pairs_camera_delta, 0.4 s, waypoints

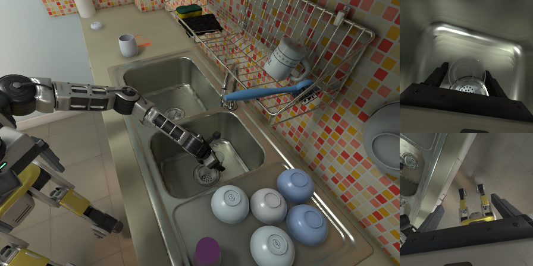R -304 111 396, 1 64 77, -35 72 -60, 110. L 76 121 951, 49 38 79, 42 69 -59, 80. Camera 1524, -1 -64 -76

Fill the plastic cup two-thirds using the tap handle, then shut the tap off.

R: position x=+0 y=+0 z=+0 | L: position x=-24 y=-49 z=-63 rotation rx=+0.0 ry=-0.1 rz=+0.0
